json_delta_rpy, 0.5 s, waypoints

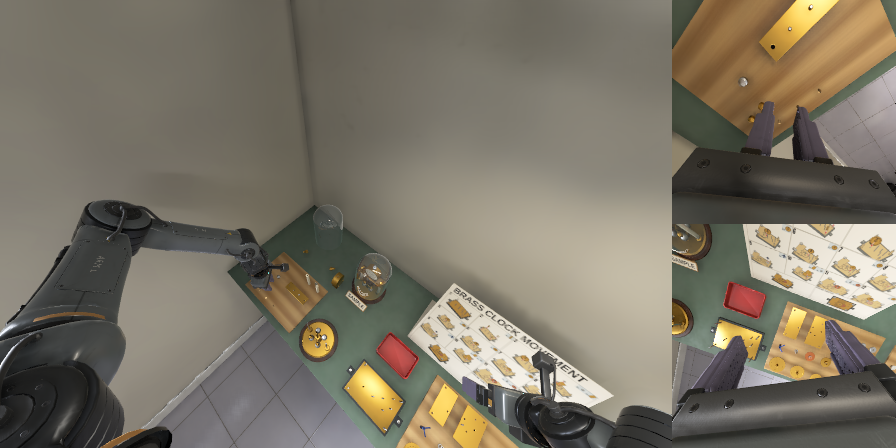R 405 -248 347, 24 9 -97, 35 -94 0, 94. L 357 446 99, 0 0 -100, -88 -48 0, 26. Base. Camera 221 40 967, 49 32 -81, 55 -84 0

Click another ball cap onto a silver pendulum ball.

{"right": {"position": {"x": -0.4, "y": -0.5, "z": -0.2}}, "left": {"position": {"x": 14.1, "y": 52.9, "z": -45.0}, "rotation": {"roll": 0.3, "pitch": -0.1, "yaw": -16.3}}}
